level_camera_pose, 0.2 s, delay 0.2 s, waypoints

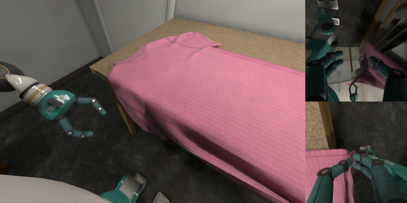R 314 208 -131, -4 100 -8, -56 -9 -82, 0, tips 0 -14 143, 12 -2 144, -12 -2 142. L -199 329 148, 68 71 -17, 40 -17 90, 62, tips 0 40 145, 12 -39 147, -12 -39 147. Base. Head 34 54. Camera 1034, 0 81 58, 100 0 0
R579552217496600492444491418000t500500500i500500500m500500500 L450582287568571483540483590062t500500500i500500500m500500500 B500500500 E500500

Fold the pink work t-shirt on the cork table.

R579552217497600493444492417000t500525486i500479487m500485491 L456595295584552487528479594062 E496499
